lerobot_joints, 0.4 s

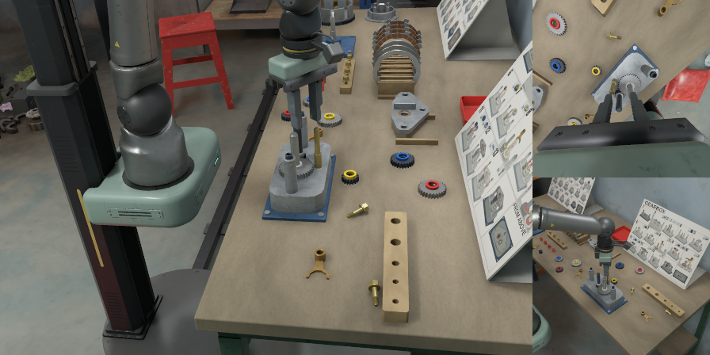R joints 34 2 12 109 0 69 20, 411 -156 154, 0 0 -100, -68 -73 0, 32. Torso joints 342. Camera 550 -1071 638, -20 81 -55, 98 18 -9
{"j1.pos": 34.4, "j2.pos": 2.4, "j3.pos": 11.8, "j4.pos": 108.5, "j5.pos": -0.4, "j6.pos": 69.2, "j7.pos": 20.3, "grip.pos": 29, "t1.pos": 341.7}

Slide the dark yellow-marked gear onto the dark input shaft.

{"j1.pos": 31.3, "j2.pos": 7.9, "j3.pos": 14.6, "j4.pos": 103.7, "j5.pos": -2.0, "j6.pos": 68.8, "j7.pos": 12.8, "grip.pos": 35, "t1.pos": 341.7}
